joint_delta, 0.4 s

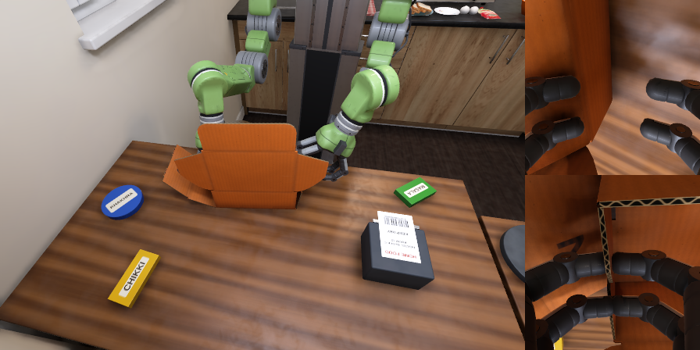R joints -3 -11 61 67 141 122 35, 563 -156 56, 30 8 -95, -28 96 -1, 0, tips 19 -8 130, 18 6 130, -18 5 127, -18 -6 127. L joints -2 -18 57 86 149 137 66, 492 96 82, 24 -35 -90, -22 89 -41, 47, tips 18 31 131, 18 -31 131, -18 -30 131, -18 31 130. Torso joints 688. Base. Camera 945 148 597, -59 -26 -76, -35 93 -4

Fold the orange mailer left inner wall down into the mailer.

R500509484487506491508501t500512492i500481488m500483489r500517491 L431555470461481473570496t500499499i500503499m500503499r500497499 T499 B500500500
